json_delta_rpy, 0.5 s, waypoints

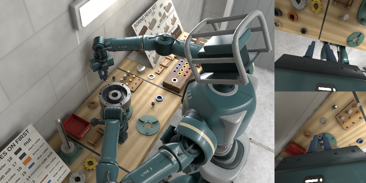R 624 -57 150, 1 0 -100, -51 -86 0, 17. L 313 269 200, 0 0 -100, 2 -100 0, 34. Base. Camera -70 725 1219, 35 -55 -76, -85 -53 0

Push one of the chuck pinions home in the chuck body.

{"right": {"position": {"x": -16.8, "y": 10.0, "z": -14.8}, "rotation": {"roll": 0.1, "pitch": -0.1, "yaw": 0.0}, "grip": 0.00}, "left": {"rotation": {"roll": 0.0, "pitch": 0.1, "yaw": 0.0}}, "base": {"forward": -0.6, "left": 0.1, "turn_left": 0.0}}
